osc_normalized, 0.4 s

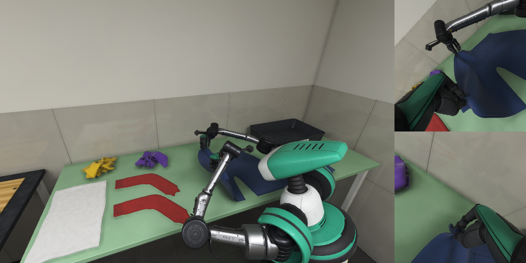R 766 -113 101, 5 7 -100, 87 -50 1, 0, tips 15 34 125, 22 49 125, 8 50 126, -13 47 122, -28 49 109. L 473 87 186, 2 -1 -100, -87 50 -2, 0, tips 15 -38 124, 22 -51 126, 3 -48 126, -12 -47 122, -27 -49 109. Base. Camera 62 715 774, 60 -66 -45, -74 -68 1

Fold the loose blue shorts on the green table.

[0.002, 0.001, -0.001, 0.000, 0.000, 0.000, 1.00, 0.000, 0.000, 0.000, 0.000, 0.000, 0.000, 0.000, 0.000, 0.000, 0.000, 0.000, 0.000, 0.000, 0.000, 0.000, 0.000, -0.001, 0.002, 0.000, 0.000, 0.000, 1.00, 0.000, 0.000, 0.000, 0.000, 0.000, 0.000, 0.000, 0.000, 0.000, 0.000, 0.000, 0.000, 0.000, 0.000, 0.000, -0.062, -0.109, 0.012]
